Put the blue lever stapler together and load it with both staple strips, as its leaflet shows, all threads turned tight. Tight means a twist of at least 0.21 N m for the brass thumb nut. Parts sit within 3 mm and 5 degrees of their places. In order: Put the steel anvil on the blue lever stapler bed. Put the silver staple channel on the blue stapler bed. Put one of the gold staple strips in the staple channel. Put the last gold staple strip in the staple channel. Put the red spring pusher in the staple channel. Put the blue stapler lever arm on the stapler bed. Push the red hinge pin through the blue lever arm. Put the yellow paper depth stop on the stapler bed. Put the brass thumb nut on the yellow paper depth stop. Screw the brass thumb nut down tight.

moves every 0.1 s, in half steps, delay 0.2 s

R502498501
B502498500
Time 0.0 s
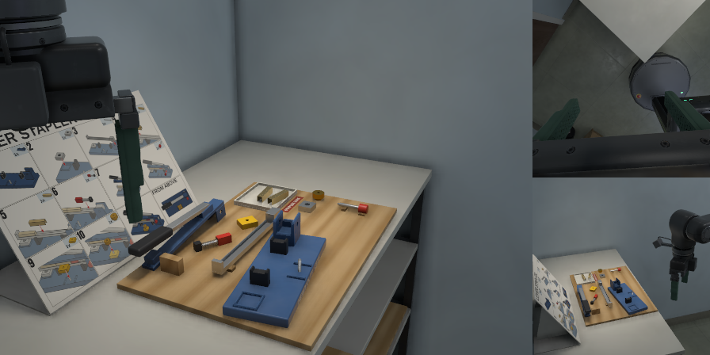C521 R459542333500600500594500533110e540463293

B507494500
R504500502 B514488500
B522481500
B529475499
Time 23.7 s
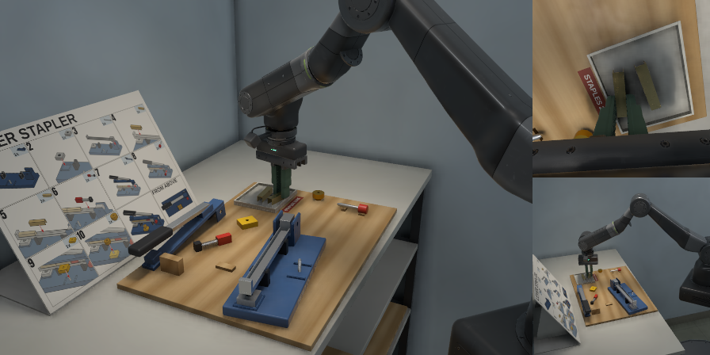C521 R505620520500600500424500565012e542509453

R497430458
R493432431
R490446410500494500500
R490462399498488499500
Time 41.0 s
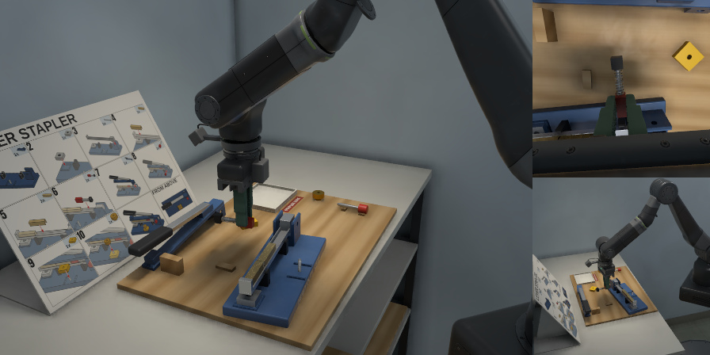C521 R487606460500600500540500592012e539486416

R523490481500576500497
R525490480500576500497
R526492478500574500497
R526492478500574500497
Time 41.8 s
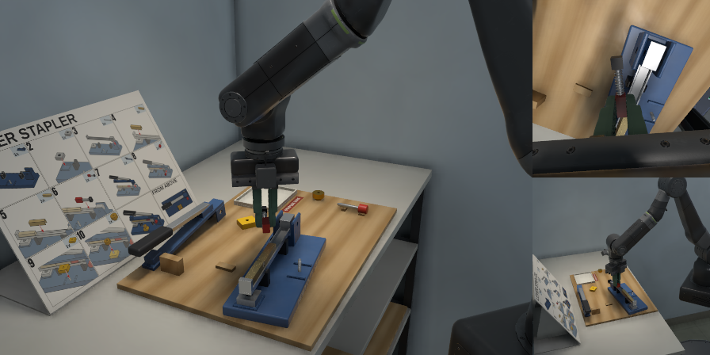C521 R497603451501600500600499501012e547479411

R512498492500528500497
R503498499
hold
R503498499
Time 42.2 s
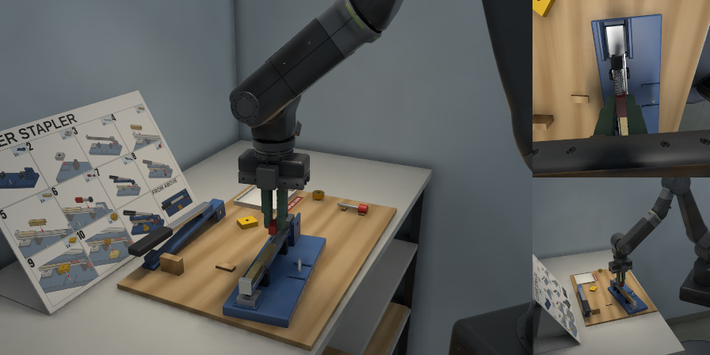C521 R501603448501600500595499468012e550477408

R503504499
R503514499499502502500
R503520499
R503522499
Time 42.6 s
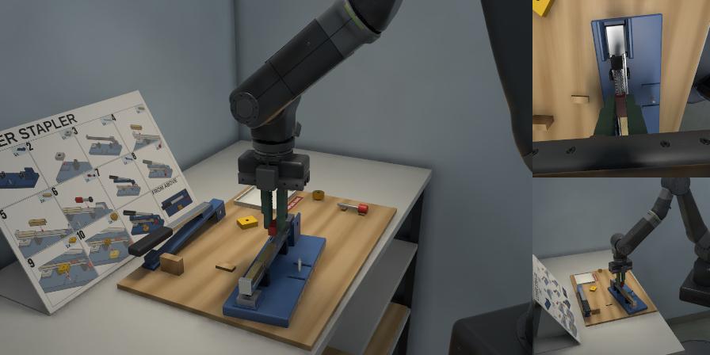C521 R501603448500600500595500468012e550477409

R503522499
R503520499
R503514499
hold
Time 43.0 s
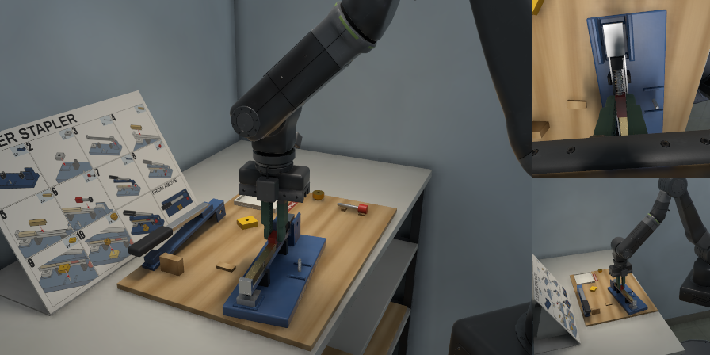C521 R501609448500600499595500468012e547479410

hold
R503500499500500500527
hold
hold
hold
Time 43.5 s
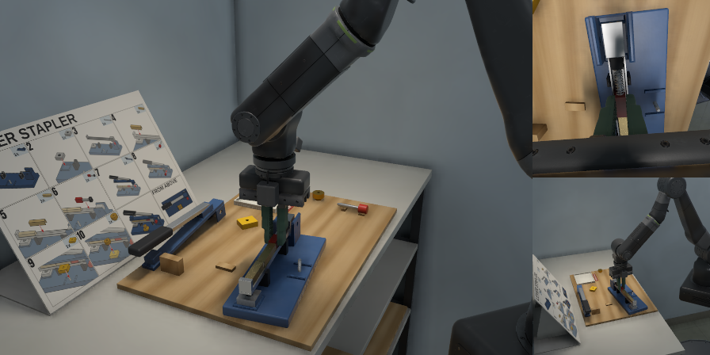C521 R501610448500600499595500468012e546480410

hold
hold
R499494502
R494474509
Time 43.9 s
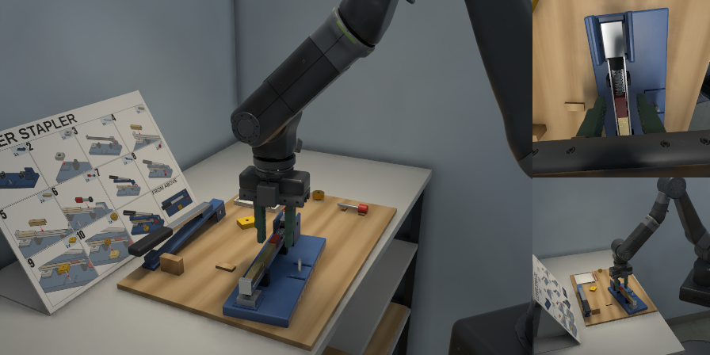C521 R501610448500600499595500468039e546480410

R487456516502496501500
R477462525499480502500
R469478531497460501500
R472490528498442499500
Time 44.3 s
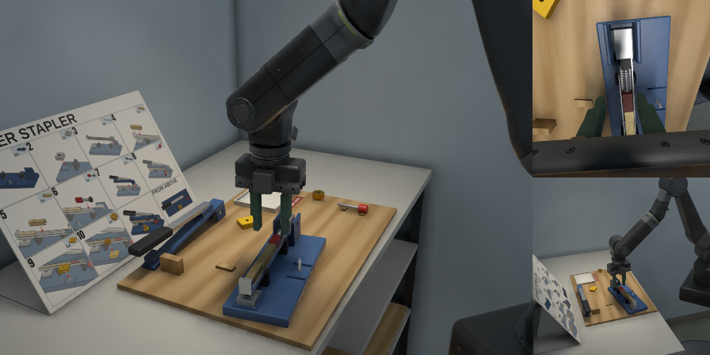C521 R498604451500600500596500471039e548478410

R481494521498432499500
R486496518496428500500
R484498518496426500500
R481500521498426499500
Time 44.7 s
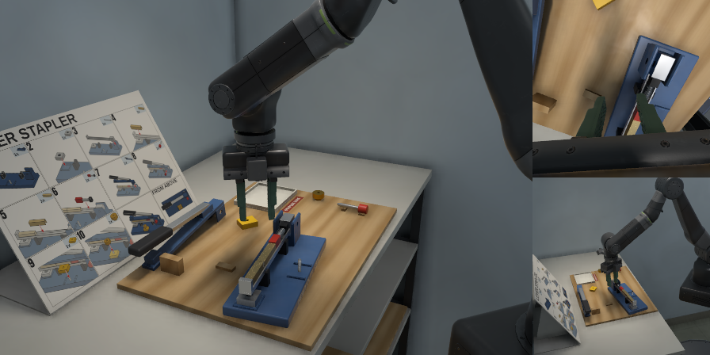C521 R492602456501600498599500516039e545481413

R479500522498426499500
R477500525497426497500
R473500530497426497500
R472502532499426497500
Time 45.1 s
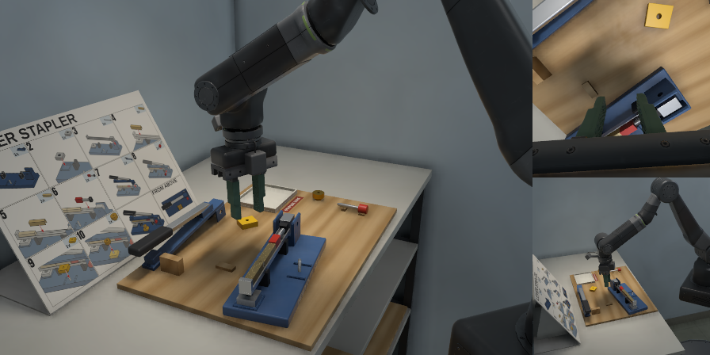C521 R488602461503600496575500566039e541484416

R472502532499426497500
R473502530499426497500
R472502532499426497500
R472502534501426498500
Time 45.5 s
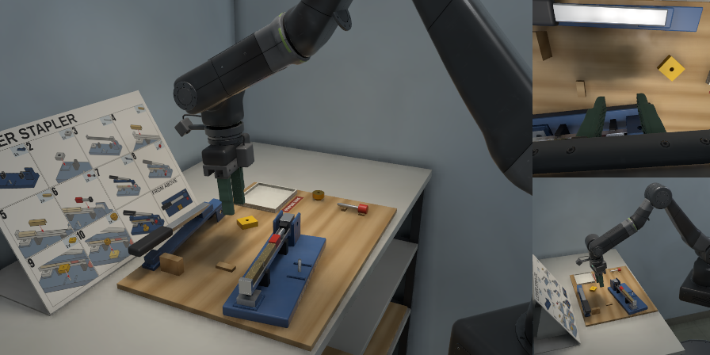C521 R481603468508600498527500596039e535491420

R472500534501426498500
R472500532501424498500
R472502532503426497500
R470502533503426497500
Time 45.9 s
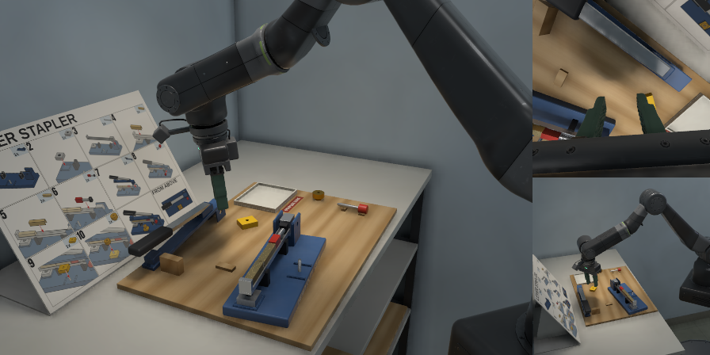C521 R474604476510599503471500596039e530497423

R470502533503426499500
R472500532503430499500
R474500528503438499500
R485500516502462501500
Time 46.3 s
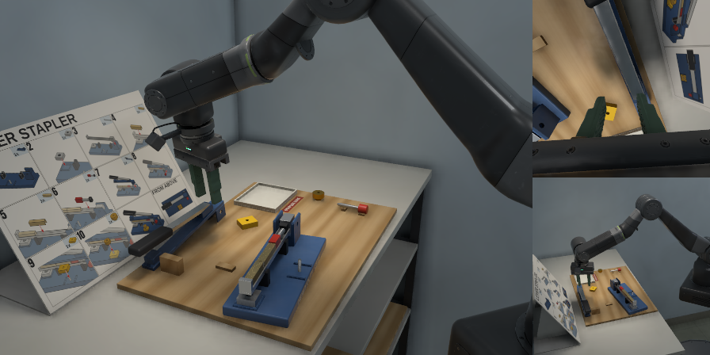C521 R467604484509599510424500566039e526502426

R497500503502486501500
R503496499
hold
R503498499
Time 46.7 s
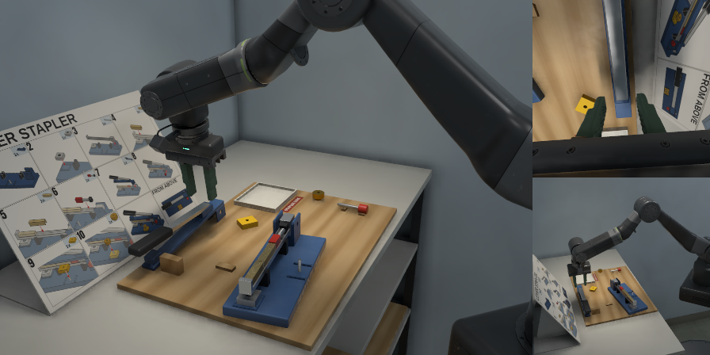C521 R464605487507599513411500546039e525505427

hold
R498508493
R493522484
R490534477
R489536472
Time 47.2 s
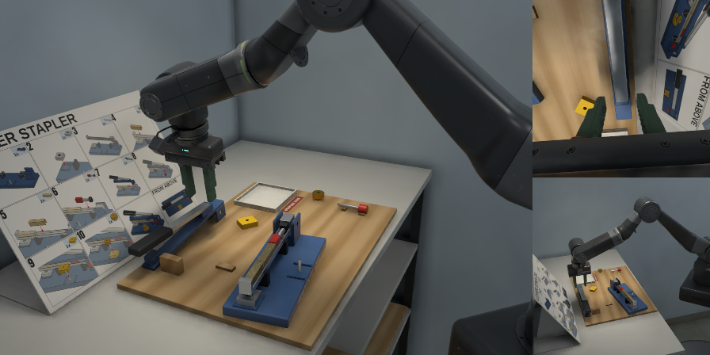C521 R464606486506599513411500546039e524505426

R488536470
R487536469
R488532471
R492526477
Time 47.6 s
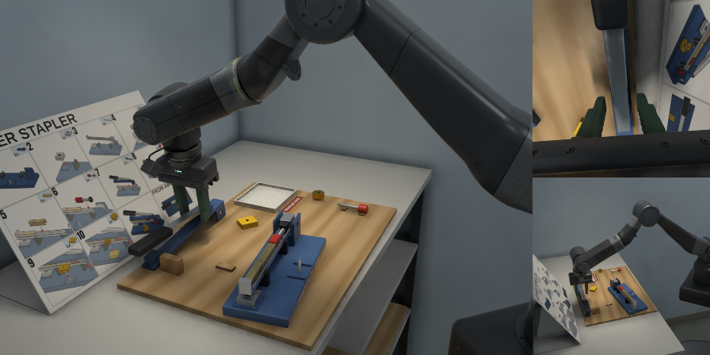C521 R461615480507599513411500546039e521509425

R496518483
hold
hold
hold
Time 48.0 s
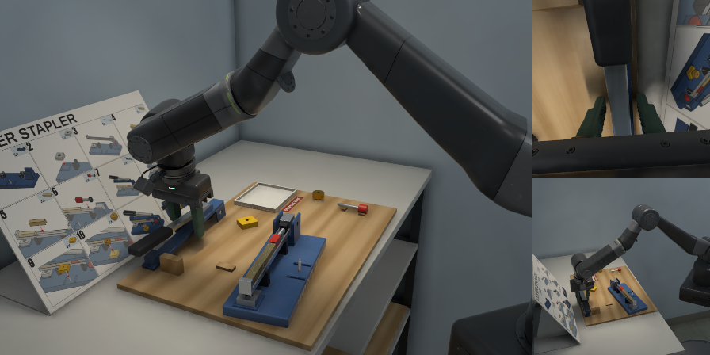C521 R459620476507599513411500546039e518511423

hold
R503498499500502500478
hold
hold
hold
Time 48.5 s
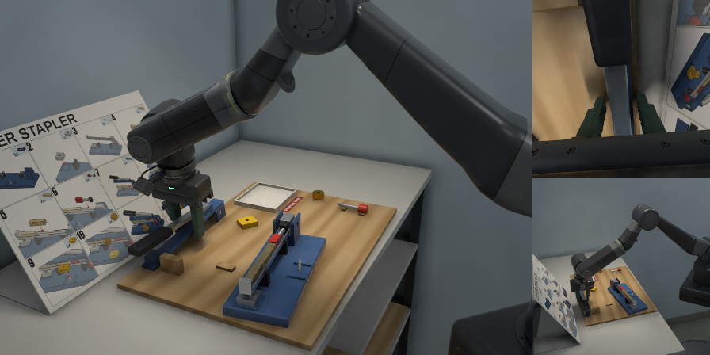C521 R459620476507599513412500547039e518511423

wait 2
R503492499
R503470499
R507442494
R523422481
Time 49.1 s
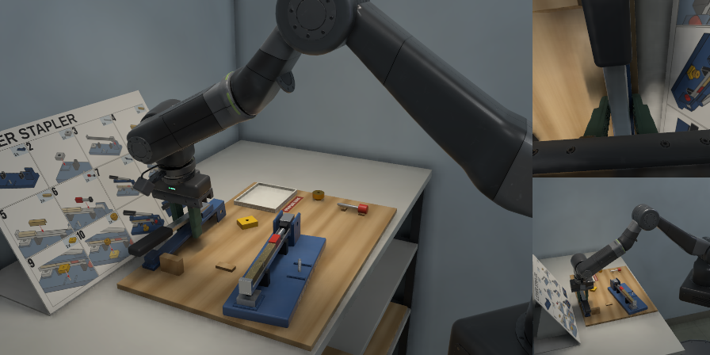C521 R459620476507599513412500547027e518511423

R540414469497498501500
R557426454495494502500
R568446443492490503500
R574464437490490504500
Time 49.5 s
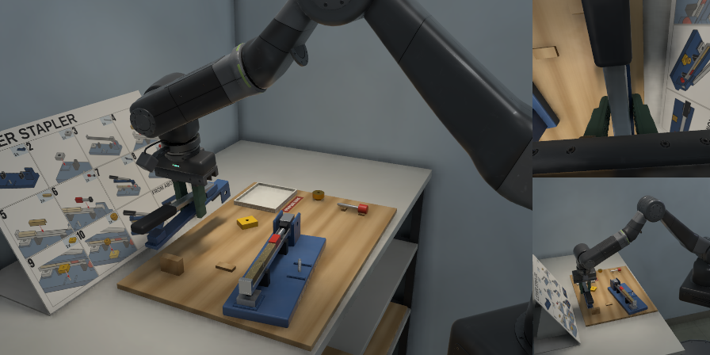C521 R463606472506599513411500546027e525500419

R577474436490490504500
R580482435490490503500
R578486432491490501500
R575488435491490501500
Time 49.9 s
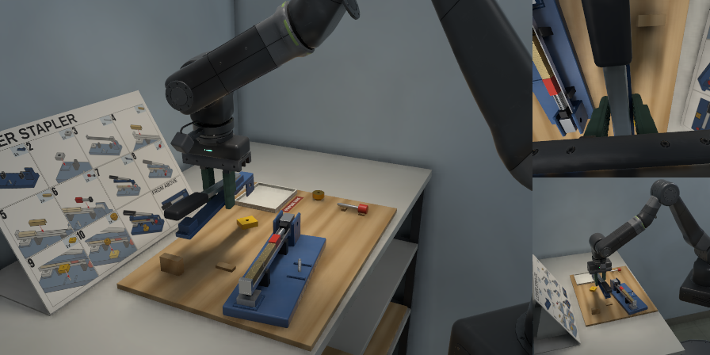C521 R479597459502600507408499539027e539485412

R568492443490492503500
R550506460
R534516475497498501500
R516510487
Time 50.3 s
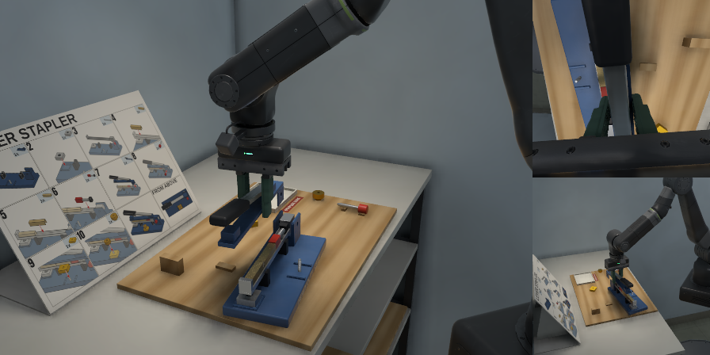C521 R494595445500600501405500532027e551475405

R506500496
hold
hold
hold
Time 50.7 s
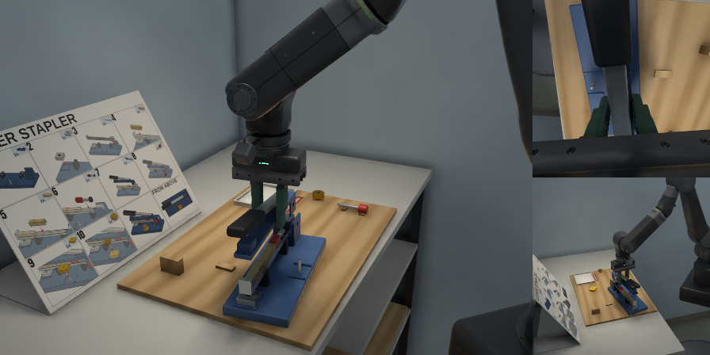C521 R499598442500600500405500531027e553474404

R502508501
R502520501
R503526499
R503524499
R504518501
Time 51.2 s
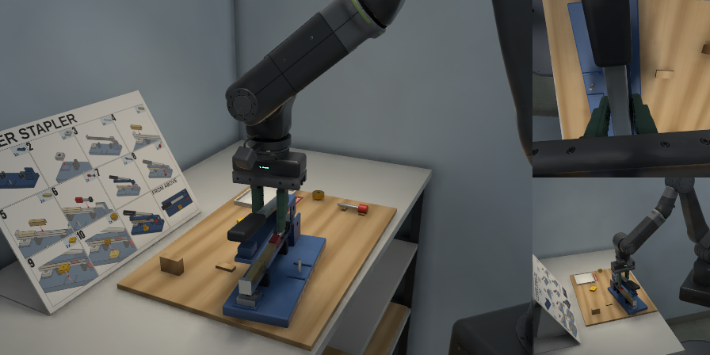C521 R499601442500600500405500532027e551475405

R505510504
R505508504
R504506501
R502504501
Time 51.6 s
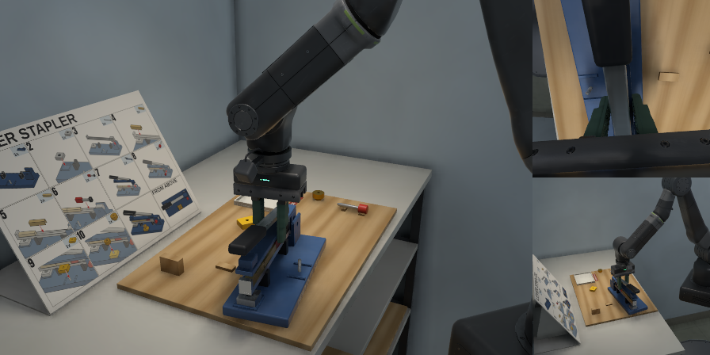C521 R499606443500600500405500532027e548477406

R503502499
R503502499
R503502499
hold
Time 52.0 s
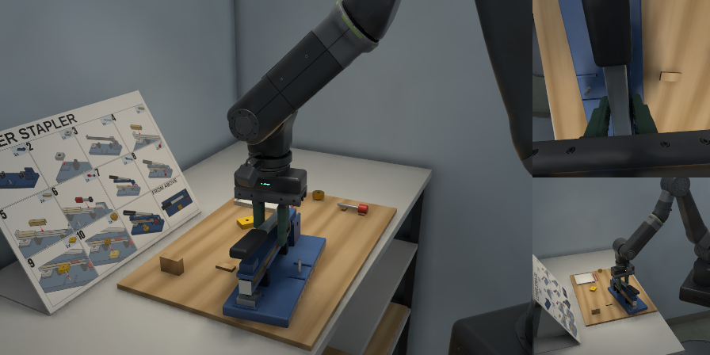C521 R499607443500600500405500532027e547478407

hold
hold
R503498499500500500510
R503498499500500500507
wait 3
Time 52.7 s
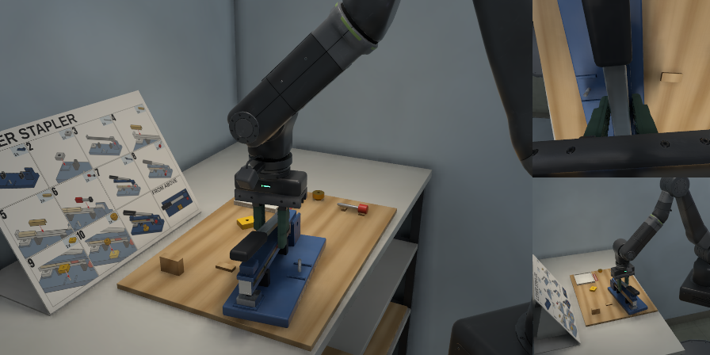C521 R499608443500600500405500532027e546478407

hold
R502494501
R502472501
R507446505
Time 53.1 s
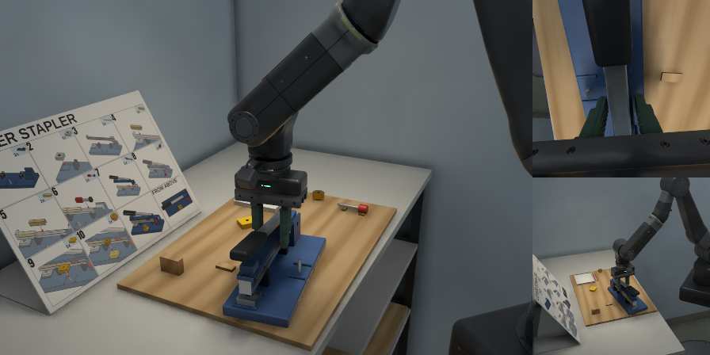C521 R499608443500600500405500532034e546478407

R519428518
R531424536500502500500
R545442550500514500500
R551466557500528500500
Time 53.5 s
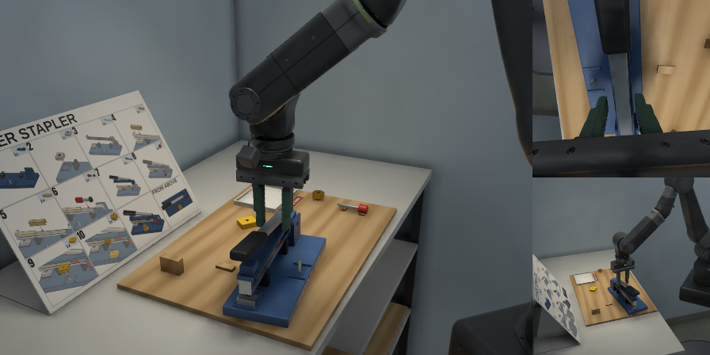C521 R501598445500600500405500531034e553474405

R550484554500548500500
R545496550500564500500
R548506553500570500500
R554512560500572500500
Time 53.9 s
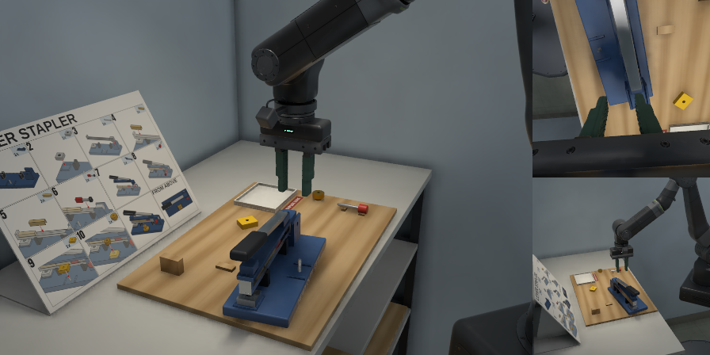C521 R511589457500600500414500551034e562471408

R560518567500570500500
R562522572500566500500
R565524575501564498500
R566526573501562498500
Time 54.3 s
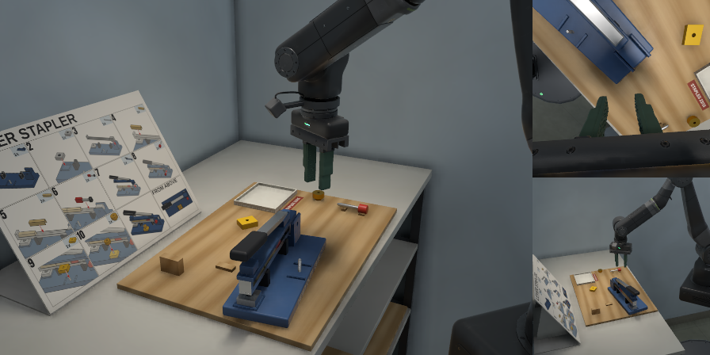C521 R522592470500600500453500588034e565472415

R563526570502564501500
R558526566502566501500
R550524554500568500500
R541524544500566500500
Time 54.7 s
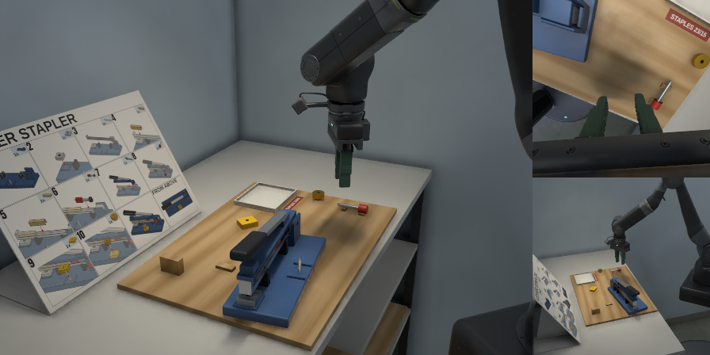C521 R536598486500600500501500600034e566475426

R541534544501542498500
R542544547503516499500
R530546533502504501500
R516538515
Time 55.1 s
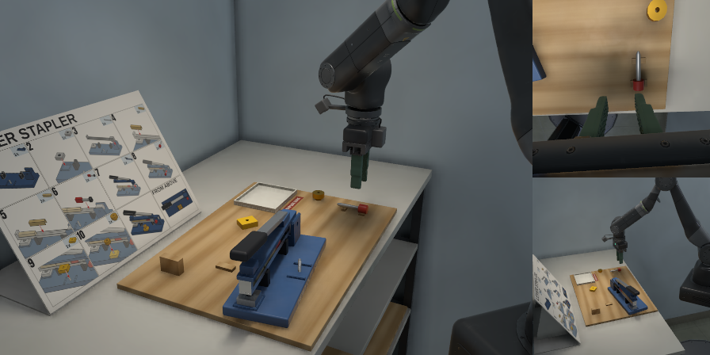C521 R546604498500600500544500590034e567480436

R507522505
R503506499
hold
hold
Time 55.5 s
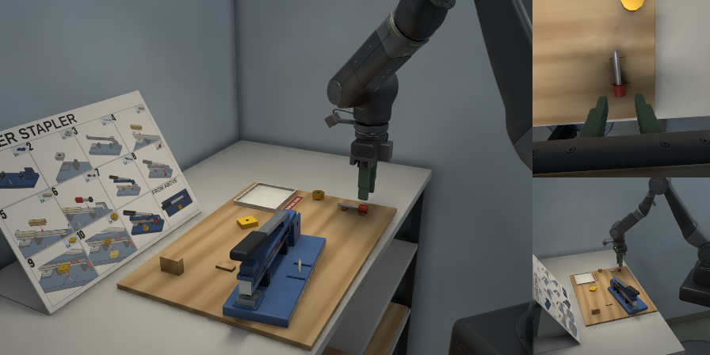C521 R550613503499600500545500589034e567484443

hold
hold
R499520497
R499540497498498499500
R499542497
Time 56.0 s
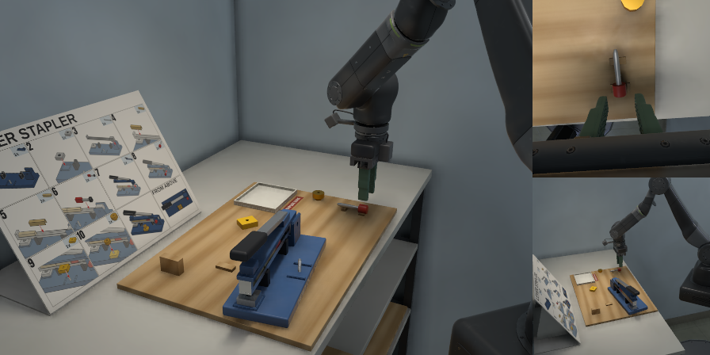C521 R550613503499600500545500589034e567484443

R501532498
R501516496
hold
hold
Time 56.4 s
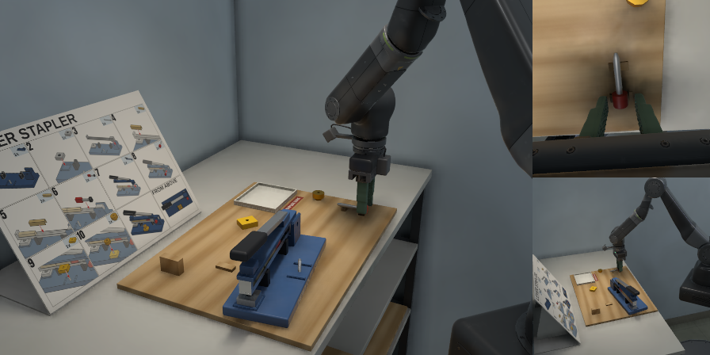C521 R550621502500600499544501590034e564489448

hold
R502500501500500500478
hold
R501498498
hold
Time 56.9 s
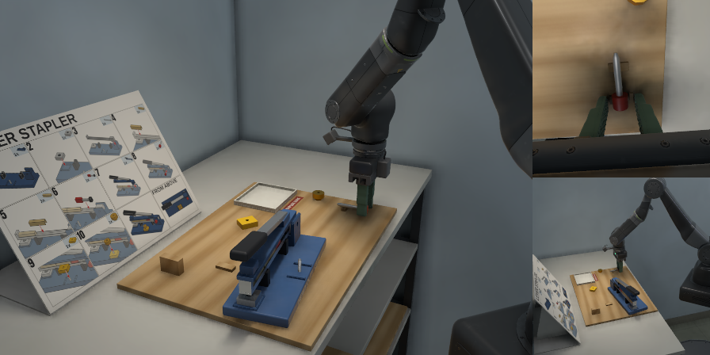C521 R550622502500600499544501590034e564489448

hold
hold
R501496498502500501492
R496480488
R489464474
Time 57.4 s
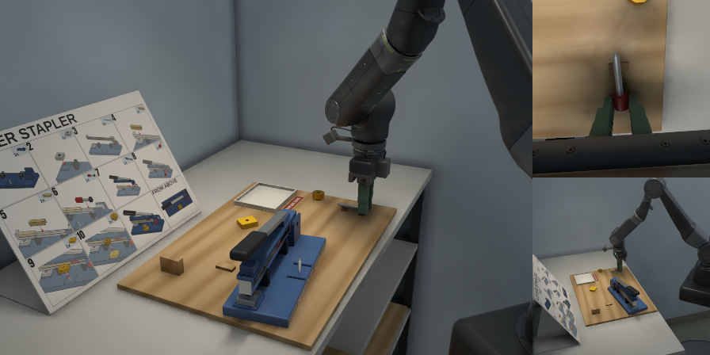C521 R550622502500600499544501590018e564489448

R475464449500496500500
R466474424498492499500
R459482413498490499500
R457486412500492500500
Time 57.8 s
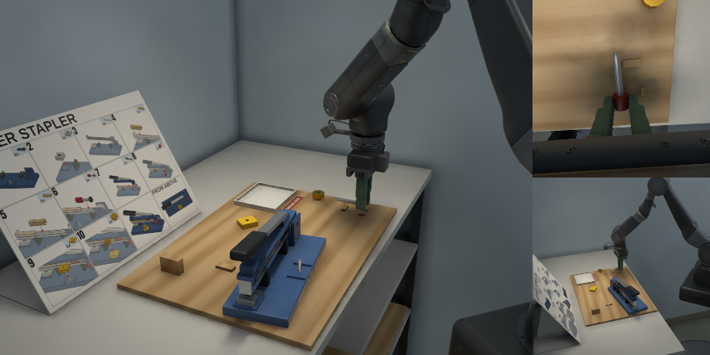C521 R547616496500600500543500590018e564484442

R457488414500492500500
R458488415500492500500
R461490418499492502500
R466490424499492502500
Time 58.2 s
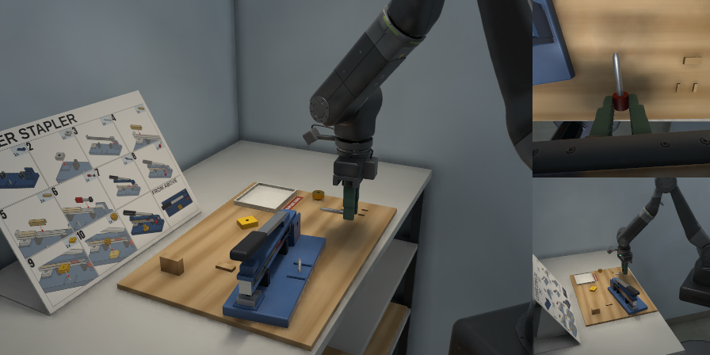C521 R537613477501600500537500593018e560479429

R473492442
R482492458498496499500
R492496477
hold
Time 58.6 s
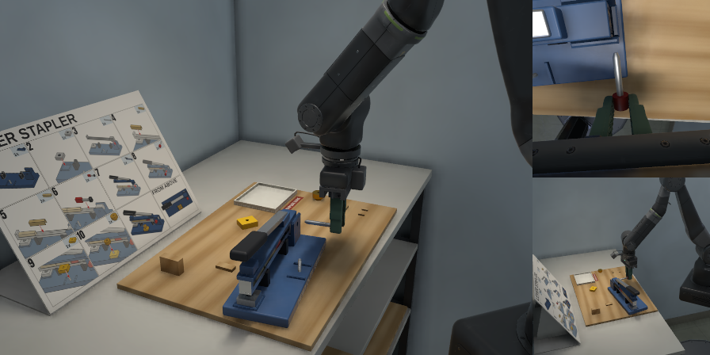C521 R529611462500600501532499595018e558476419

hold
hold
hold
R497498501
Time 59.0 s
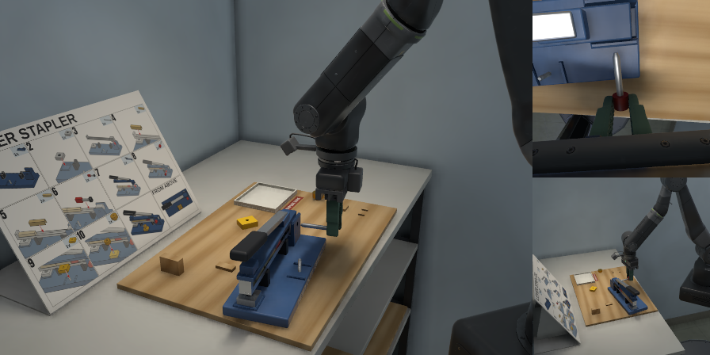C521 R528611459501600500531500595018e558475417

R493498502501502503500
R490498503
R490498503500500500500
R490500503
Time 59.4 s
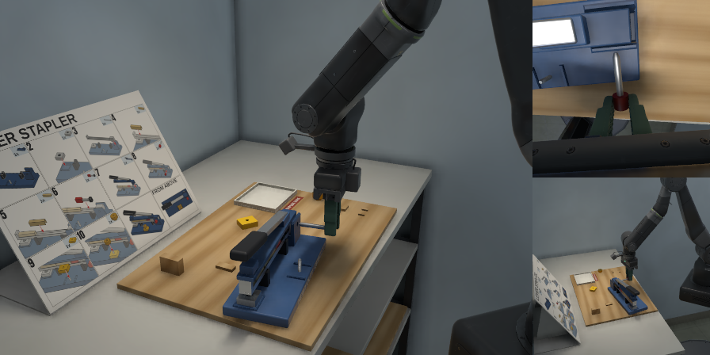C521 R527611459500600500532500595018e557475417

R492500503
R493498502
R493498502
R490498503
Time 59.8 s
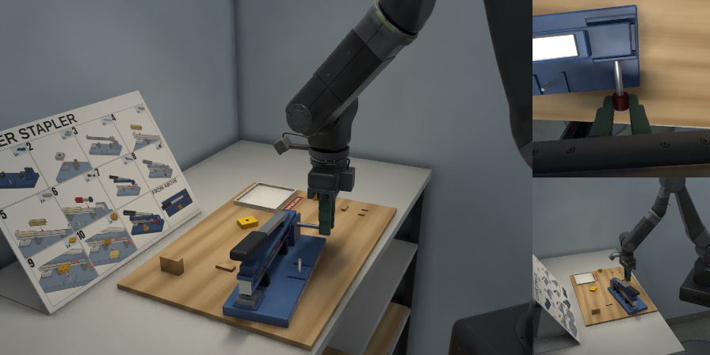C521 R524611460500600500532500595018e556476418

R490498503
R492498503
R492498503
R492500503
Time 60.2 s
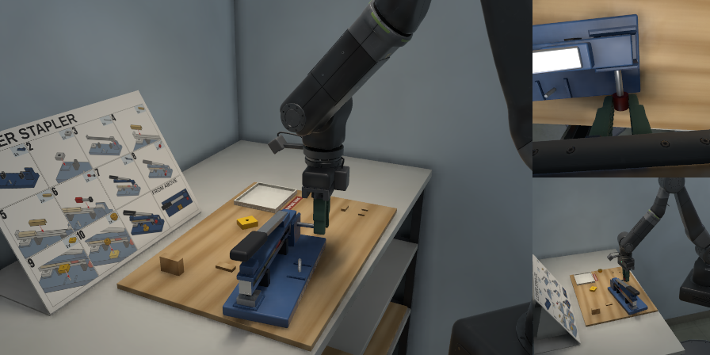C521 R522611461500600500532500595018e555477418

R493500502
R493498502
R490498503
R490498503
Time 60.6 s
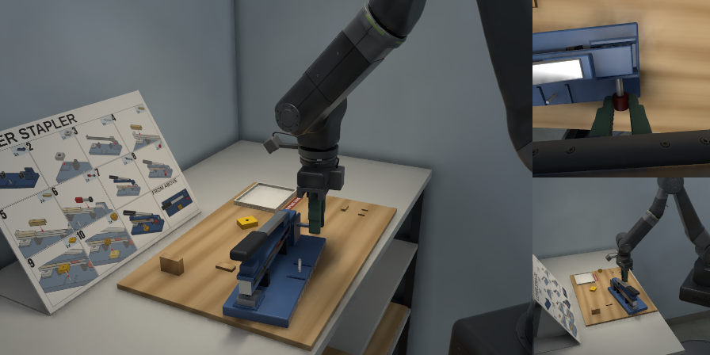C521 R520611462500600500532500595018e554478418

R492498503
R492498503
R491498501
R493498502
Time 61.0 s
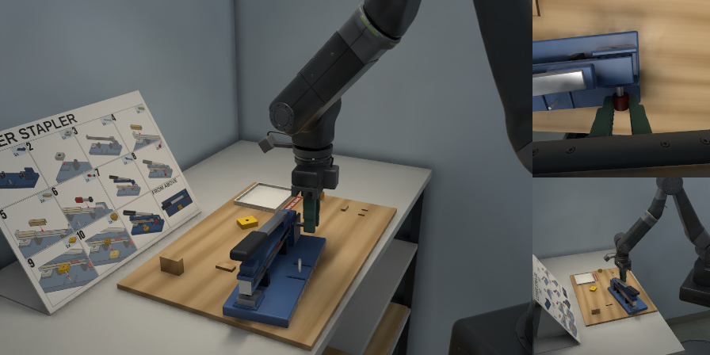C521 R517611462500600500532500595018e553478419

R493498502
R492500503
R492500503
R496498500
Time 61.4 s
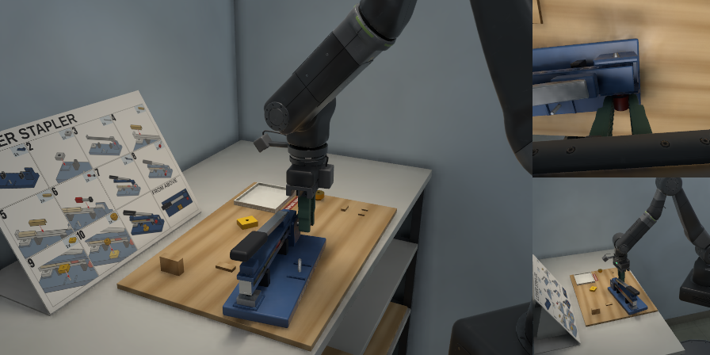C521 R515611463500600500532500595018e552479419

hold
hold
R500498500500500500529
hold
hold
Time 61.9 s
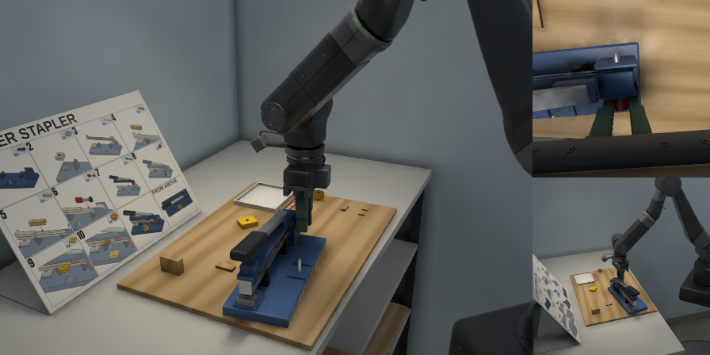C521 R514611463501600500532500595018e551480419

R500498500501500503500
hold
hold
R503486499
